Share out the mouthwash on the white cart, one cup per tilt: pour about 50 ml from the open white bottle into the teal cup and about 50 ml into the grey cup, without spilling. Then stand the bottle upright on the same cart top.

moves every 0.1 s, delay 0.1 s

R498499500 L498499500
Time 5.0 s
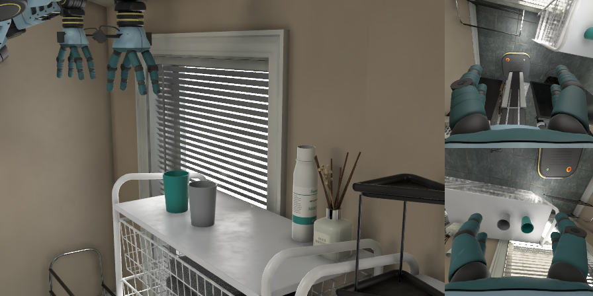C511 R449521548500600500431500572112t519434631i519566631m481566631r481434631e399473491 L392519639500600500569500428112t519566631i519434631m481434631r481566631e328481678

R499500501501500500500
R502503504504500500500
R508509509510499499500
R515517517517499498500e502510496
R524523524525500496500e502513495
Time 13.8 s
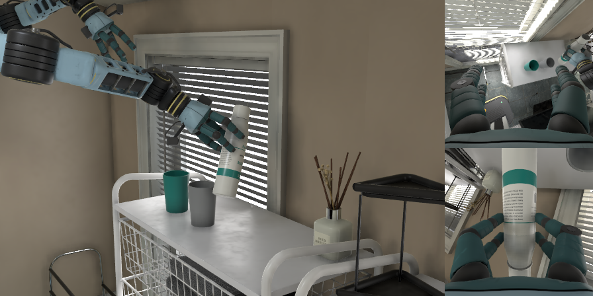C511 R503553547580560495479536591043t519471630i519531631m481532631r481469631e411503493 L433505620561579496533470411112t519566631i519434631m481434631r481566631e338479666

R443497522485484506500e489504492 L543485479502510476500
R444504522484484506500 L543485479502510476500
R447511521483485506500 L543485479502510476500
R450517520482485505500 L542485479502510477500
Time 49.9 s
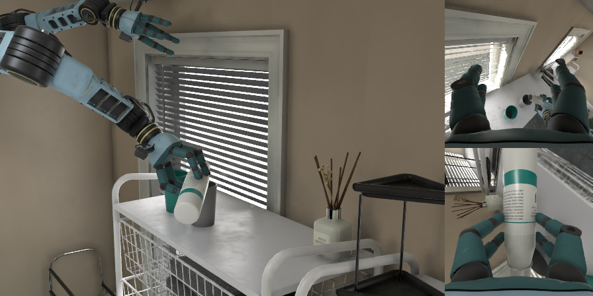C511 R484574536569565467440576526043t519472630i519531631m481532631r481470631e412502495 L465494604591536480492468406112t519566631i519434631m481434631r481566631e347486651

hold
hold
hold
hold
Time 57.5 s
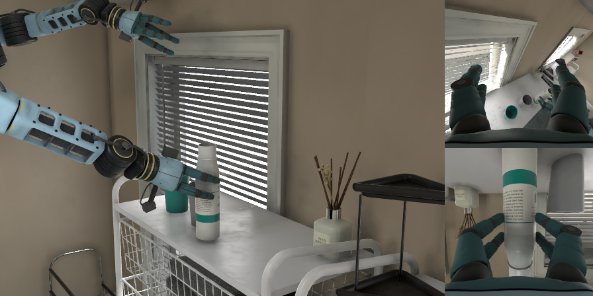C511 R490574530579539547448501586043t519472630i519531631m481532631r481470631e384515480 L465494604591536480492468406112t519566631i519434631m481434631r481566631e347486651

hold
hold
hold
hold
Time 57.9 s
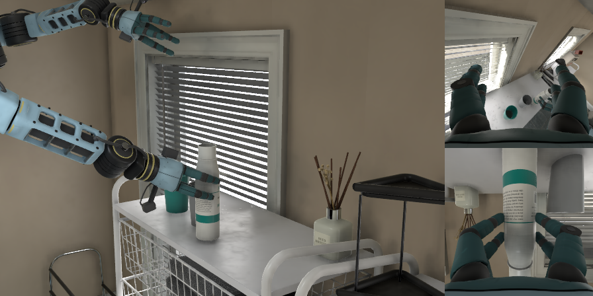C511 R490574530579540547448501586043t519472630i519531631m481532631r481470631e384515480 L465494604591536480492468406112t519566631i519434631m481434631r481566631e347486651

R499500500
R499502500
R499504500
R498506500
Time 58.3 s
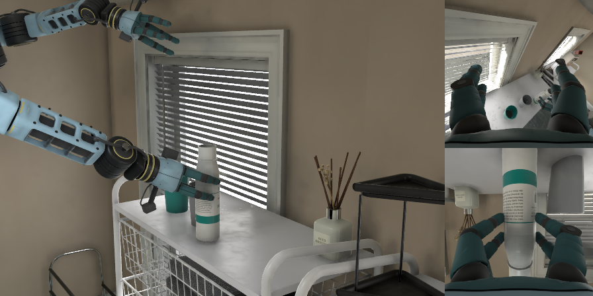C511 R491574529579540547448501586043t519472630i519531631m481532631r481470631e384515480 L465494604591536480492468406112t519566631i519434631m481434631r481566631e347486651

R498506500
R498499500
hold
hold
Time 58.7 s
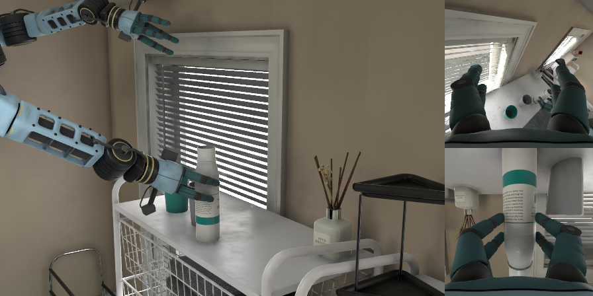C511 R490575530579539547448501586043t519472630i519531631m481532631r481470631e384516481 L464494604591536480492468406112t519566631i519434631m481434631r481566631e347486651

hold
hold
hold
hold
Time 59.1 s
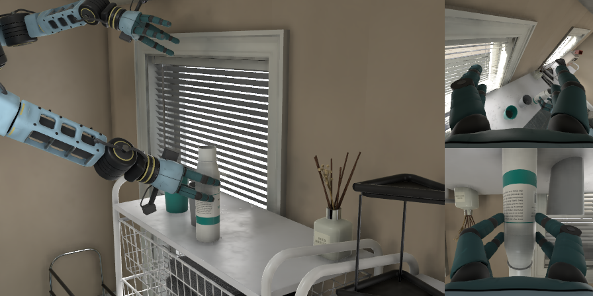C511 R490575530579540547448501586043t519472630i519531631m481532631r481470631e384516480 L465494604591536480492468406112t519566631i519434631m481434631r481566631e347486651

hold
Rt500508498i500486497m500486497r500514497
Rt500499500i500499500m500501500r500501500
Rt500498500i500502500m500502500r500498500
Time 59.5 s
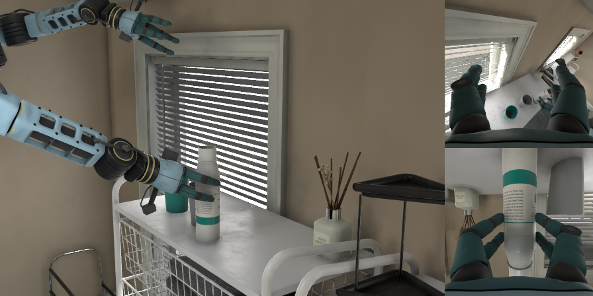C511 R491575530579540547448501586044t519471630i519531631m481533631r481470631e384516480 L465494604591536480492468406112t519566631i519434631m481434631r481566631e347486651

Rt500496500i500504500m500504500r500496500
R498499500t500489500i500510500m500510500r500490500
Rt500476500i500523499m500522499r500477499
R498498500t500474501i500526500m500526500r500472500
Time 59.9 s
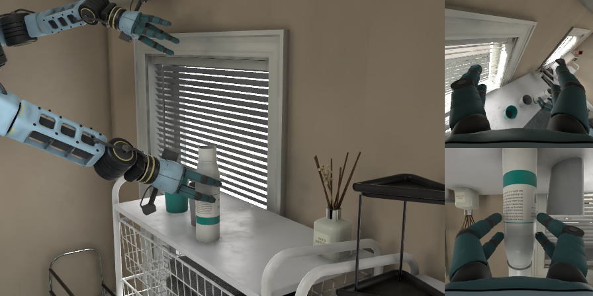C511 R490575530579540547448501586059t519463631i519538631m481540631r481463631e384516480 L465494604591536480492468406112t519566631i519434631m481434631r481566631e347486651

Rt500480500m500518500r500479500
hold
hold
hold
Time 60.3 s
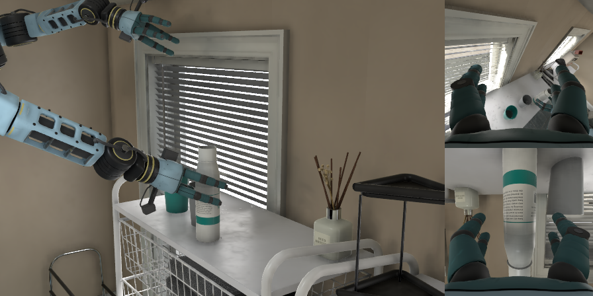C511 R490575529579540547448501586106t519439631i519561631m481561631r481439631e384516480 L465494604591536480492468406112t519566631i519434631m481434631r481566631e347486651

hold
hold
hold
R497498499
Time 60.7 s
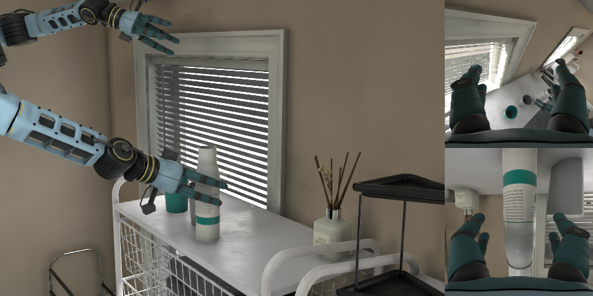C511 R490575529579540547448501586107t519439631i519562631m481561631r481438631e384516480 L465494604591536480492468406112t519566631i519434631m481434631r481566631e347486651

R495497498
R491493495
R486489492
R480482489
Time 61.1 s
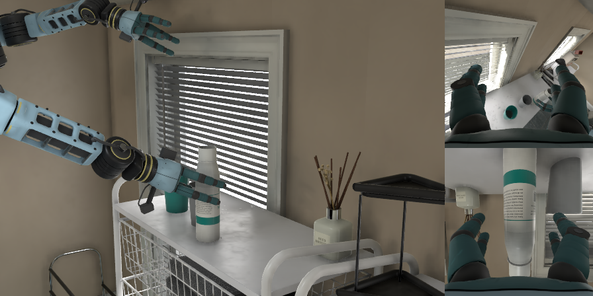C511 R489574529579540547448501586107t519439631i519562631m481561631r481438631e383515480 L465494604591536480492468406112t519566631i519434631m481434631r481566631e347486651

R475475486
R471466484
R469459482
R470455483
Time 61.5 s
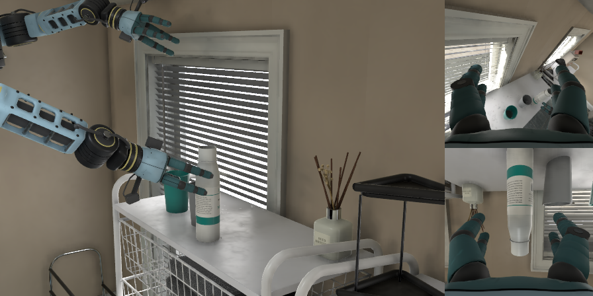C511 R482566524579540547448501586107t519439631i519562631m481561631r481438631e376508477 L465494604591536480492468406112t519566631i519434631m481434631r481566631e347486651

R474456485
R479462489
R485470493
R490480495
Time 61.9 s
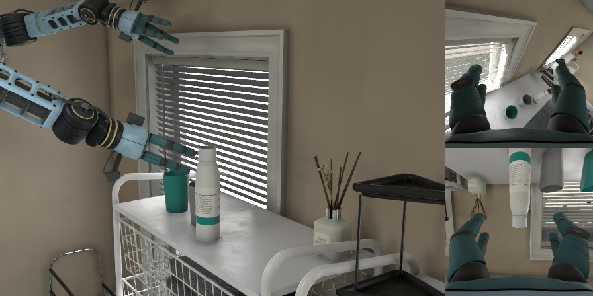C511 R474554519579540547448501586107t519439631i519562631m481561631r481438631e367494476 L464494604591536480492468406112t519566631i519434631m481434631r481566631e347486651

hold
hold
hold
hold
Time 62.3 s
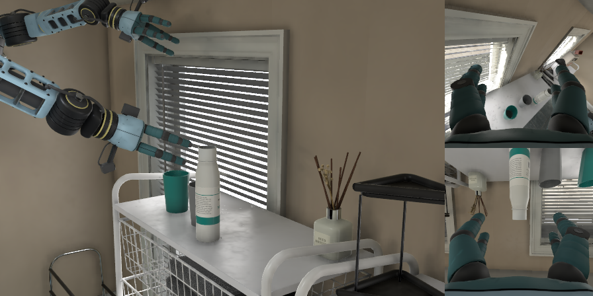C511 R472550519579540547448501586107t519439631i519562631m481561631r481438631e364489477 L465494604591536480492468406112t519566631i519434631m481434631r481566631e347486651

hold
hold
hold
hold
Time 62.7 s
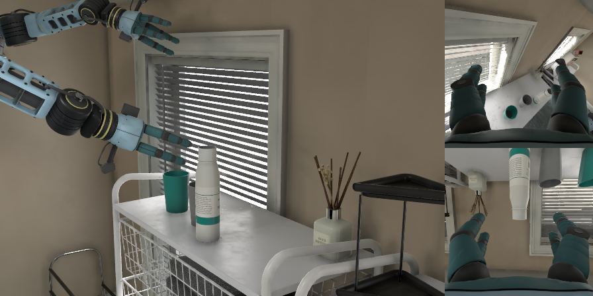C511 R472550519579540547448501586107t519439631i519562631m481561631r481438631e364489477 L465494604591536480492468406112t519566631i519434631m481434631r481566631e347486651

hold
hold
hold
hold
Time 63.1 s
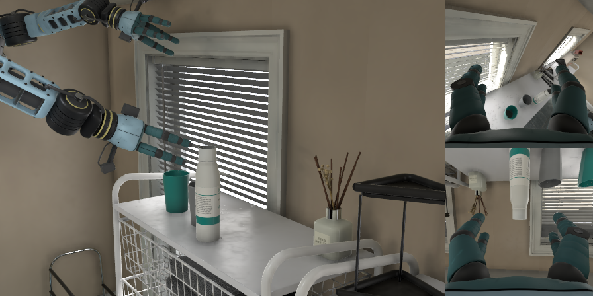C511 R472550518579540547448501586107t519439631i519562631m481561631r481438631e364489477 L465494604591536480492468406112t519566631i519434631m481434631r481566631e347486651

hold
hold
hold
hold
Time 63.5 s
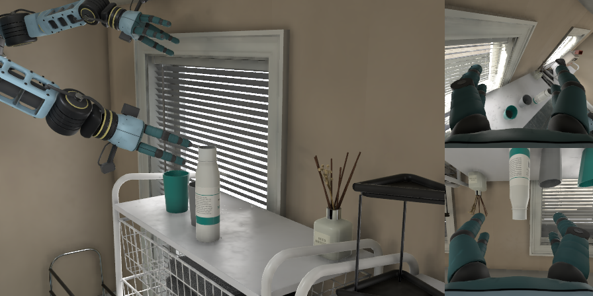C511 R472550519579540547448501586107t519439631i519562631m481561631r481438631e364489477 L465494604591536480492468406112t519566631i519434631m481434631r481566631e347486651

hold
hold
hold
hold
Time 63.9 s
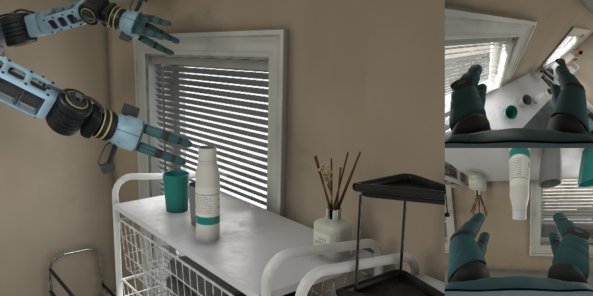C511 R472550519579540547448501586107t519439631i519562631m481561631r481438631e364489477 L465494604591536480492468406112t519566631i519434631m481434631r481566631e347486651

hold
hold
hold
hold
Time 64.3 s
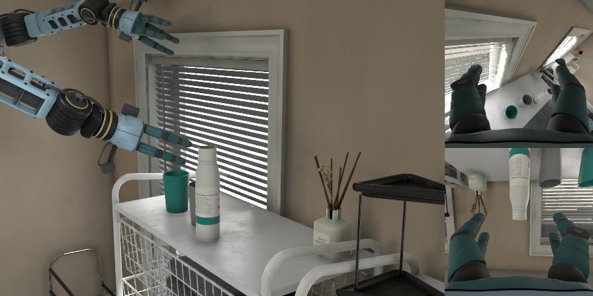C511 R472550519579540547448501586107t519439631i519562631m481561631r481438631e364489477 L465494604591536480492468406112t519566631i519434631m481434631r481566631e347486651

hold
hold
hold
hold
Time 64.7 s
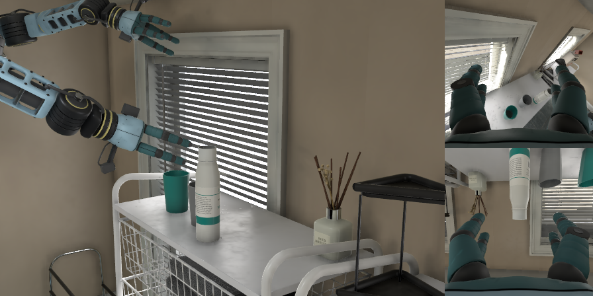C511 R472550519579540547448501586107t519439631i519562631m481561631r481438631e364489477 L465494604591536480492468406112t519566631i519434631m481434631r481566631e347486651

hold
hold
hold
hold
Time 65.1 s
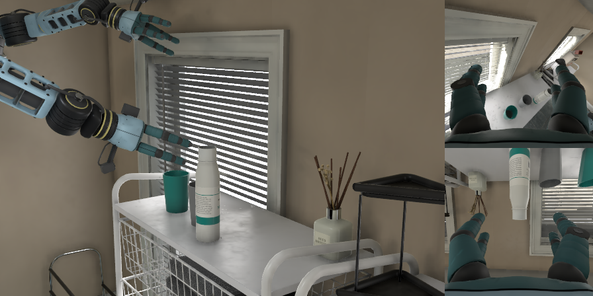C511 R472550519579540547448501586107t519439631i519562631m481561631r481438631e364489477 L465494604591536480492468406112t519566631i519434631m481434631r481566631e347486651

hold
hold
hold
hold
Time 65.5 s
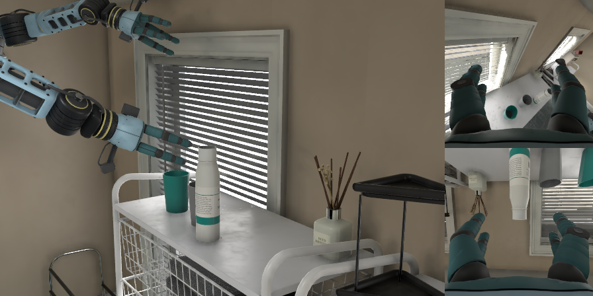C511 R472550519579540547448501586107t519439631i519562631m481561631r481438631e364489477 L465494604591536480492468406112t519566631i519434631m481434631r481566631e347486651

hold
hold
hold
hold
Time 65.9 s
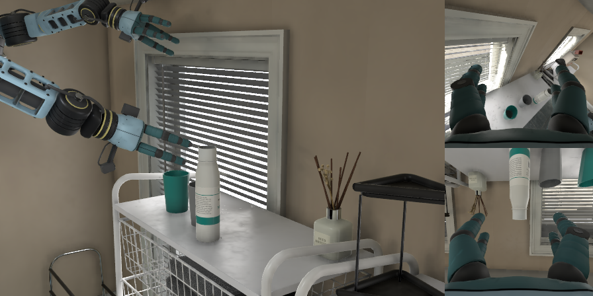C511 R472550519579540547448501586107t519439631i519562631m481561631r481438631e364489477 L465494604591536480492468406112t519566631i519434631m481434631r481566631e347486651

hold
hold
hold
hold
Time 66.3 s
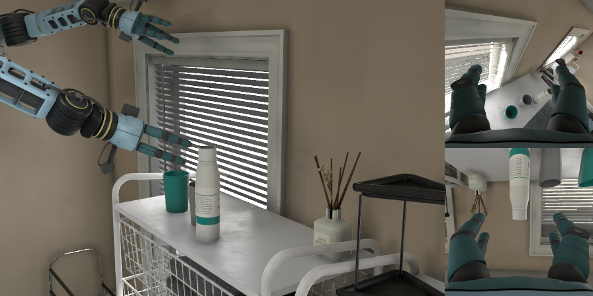C511 R472550519579540547448501586107t519439631i519562631m481561631r481438631e364489477 L465494604591536480492468406112t519566631i519434631m481434631r481566631e347486651

hold
hold
hold
hold
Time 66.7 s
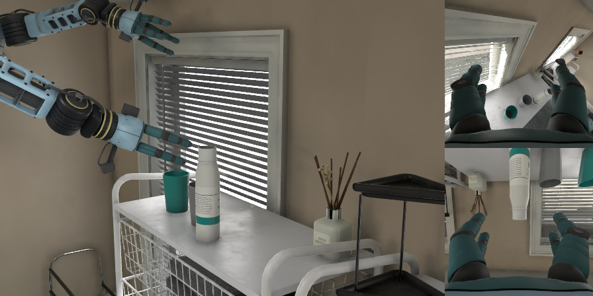C511 R472550519579540547448501586107t519439631i519562631m481561631r481438631e364489477 L465494604591536480492468406112t519566631i519434631m481434631r481566631e347486651

hold
hold
hold
hold
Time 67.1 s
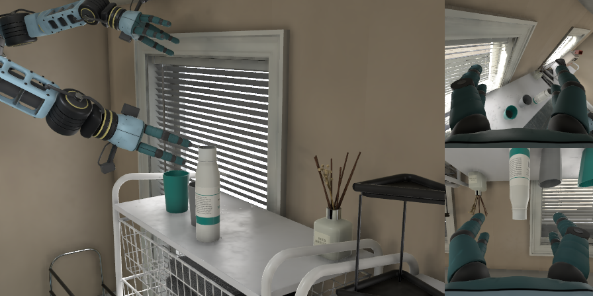C511 R472550519579540547448501586107t519439631i519562631m481561631r481438631e364489477 L465494604591536480492468406112t519566631i519434631m481434631r481566631e347486651

hold
hold
hold
hold
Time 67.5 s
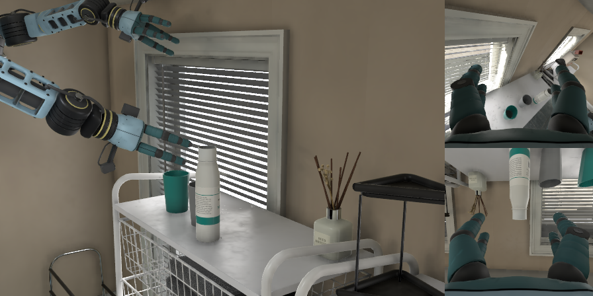C511 R472550519579540547448501586107t519439631i519562631m481561631r481438631e364489477 L465494604591536480492468406112t519566631i519434631m481434631r481566631e347486651

hold
hold
hold
hold
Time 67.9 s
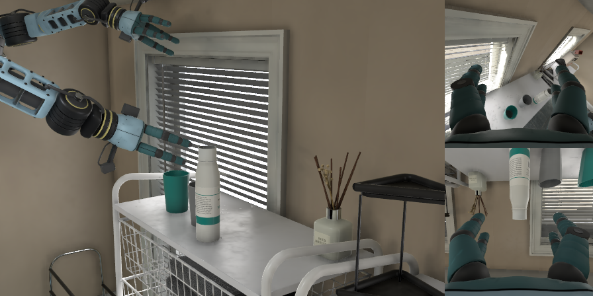C511 R472550519579540547448501586107t519439631i519562631m481561631r481438631e364489477 L465494604591536480492468406112t519566631i519434631m481434631r481566631e347486651

hold
hold
hold
hold
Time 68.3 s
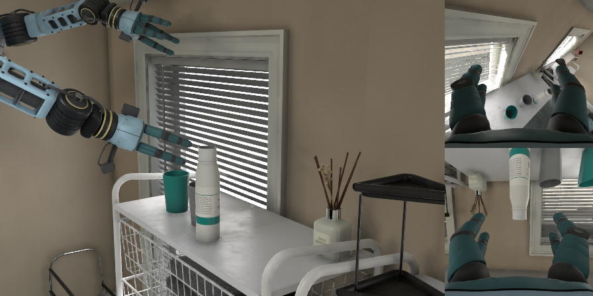C511 R472550519579540547448501586107t519439631i519562631m481561631r481438631e364489477 L465494604591536480492468406112t519566631i519434631m481434631r481566631e347486651

hold
hold
hold
hold
